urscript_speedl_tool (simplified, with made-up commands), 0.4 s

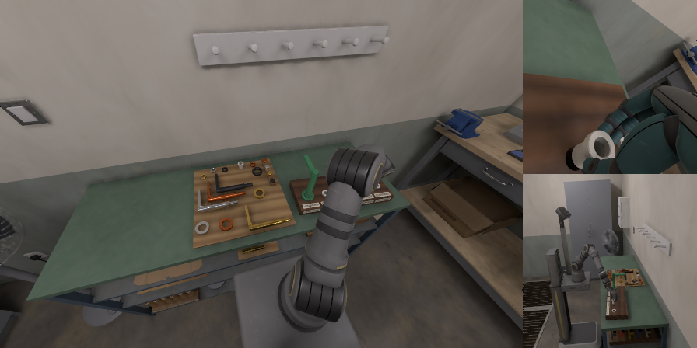R 458 597 502, 0 100 0, 66 0 75, 25, tips 13 19 104, 18 57 105, 4 56 105. Base. Camera 688, 0 73 68, 100 0 0

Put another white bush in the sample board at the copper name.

speedl(in_tool([-0.004, 0.000, 0.029, -0.02, 0.01, 0.00]), a=5)
rq_move(223)
set_thumb([0.000, 0.000, 0.000])
set_index([0.000, 0.000, 0.000])
set_middle([0.000, 0.000, 0.000])
set_base([0.000, 0.000, 0.000])
